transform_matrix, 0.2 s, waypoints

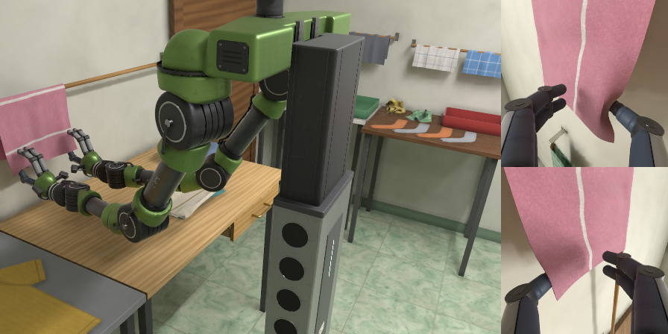R 818 -99 1047, 80 -5 60, -60 3 80, 51, tips 0 -34 145, 12 34 146, -12 34 146. L 822 97 1042, 79 4 61, 61 3 -79, 52, tips 0 34 145, 12 -34 147, -12 -34 146. Base. Camera -391 938 1631, 40 -82 -41, -89 -45 5
right matrix: 0.056 -0.603 0.796 0.818 0.998 0.031 -0.047 -0.099 0.003 0.797 0.604 1.047; gripper: 0.051; thumb: 0.000 -0.034 0.145; index: 0.012 0.034 0.146; middle: -0.012 0.034 0.146
left matrix: 0.046 0.607 0.794 0.822 -0.999 0.027 0.036 0.097 0.000 -0.795 0.607 1.042; gripper: 0.052; thumb: 0.000 0.034 0.145; index: 0.012 -0.034 0.147; middle: -0.012 -0.034 0.146
base: 0.000 0.000 0.000

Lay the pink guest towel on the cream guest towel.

right matrix: 0.056 -0.603 0.796 0.818 0.998 0.031 -0.047 -0.100 0.004 0.797 0.604 1.045; gripper: 0.040; thumb: 0.000 -0.031 0.145; index: 0.012 0.029 0.146; middle: -0.012 0.029 0.146
left matrix: 0.046 0.607 0.794 0.822 -0.999 0.027 0.037 0.097 0.001 -0.795 0.607 1.039; gripper: 0.041; thumb: 0.000 0.030 0.145; index: 0.012 -0.029 0.147; middle: -0.012 -0.029 0.146
